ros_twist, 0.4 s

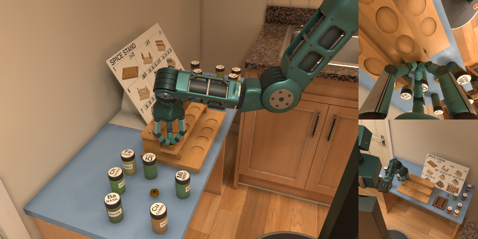R 501 -108 95, -1 -1 -100, -12 99 -1, 4, tips 0 -12 152, 7 4 151, -10 6 152. Base. Camera 446 626 680, 3 -82 -57, -100 -2 -3

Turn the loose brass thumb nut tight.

twist: {linear: {x: 0.000, y: 0.000, z: 0.000}, angular: {x: 0.00, y: 0.00, z: 0.09}}
gripper: {position: 0.007}
thumb: {thumb_x: 0.000, thumb_y: 0.000, thumb_z: 0.000}
index: {index_x: 0.011, index_y: 0.006, index_z: 0.005}
middle: {middle_x: -0.002, middle_y: 0.002, middle_z: 0.004}
cmd_vel: {linear: {x: 0.000, y: 0.000}, angular: {z: 0.000}}
